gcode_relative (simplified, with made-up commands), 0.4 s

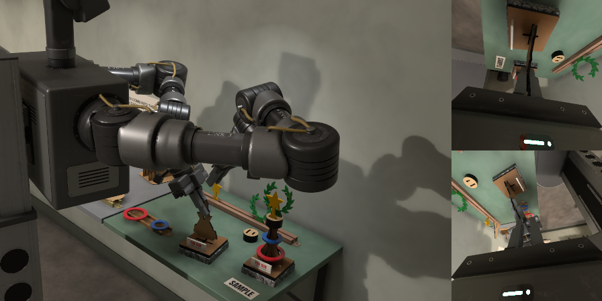R 351 -205 267, -10 51 -85, -98 -19 0, 14. L 382 -131 137, 33 -42 -84, 90 40 16, 4. Base. Camera -346 -1138 817, 57 73 -37, 80 -59 6

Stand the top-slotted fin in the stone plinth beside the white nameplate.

T2 G91 G1 X-0.2 Y0.2 Z-2.0 A0.1 B-0.1 C0.2 S0.4
